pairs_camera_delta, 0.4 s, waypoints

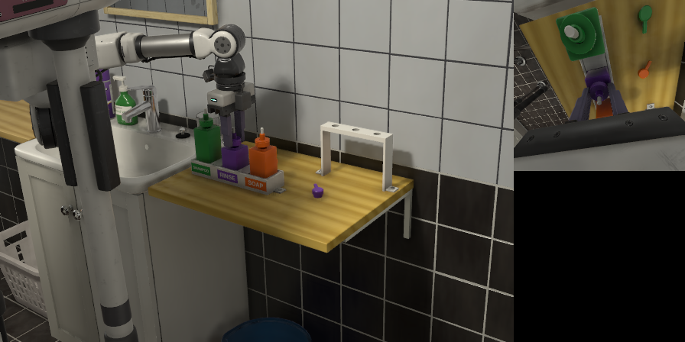R -52 -75 1587, 5 92 39, 63 -33 70, 31. Base. Camera 1363, -5 -92 -39

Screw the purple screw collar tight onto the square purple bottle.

position x=+0 y=+0 z=+1 rotation rx=+2.9 ry=+49.4 rz=+21.3 grip=-31 | base forward=+0 left=+0 turn_left=+0.0
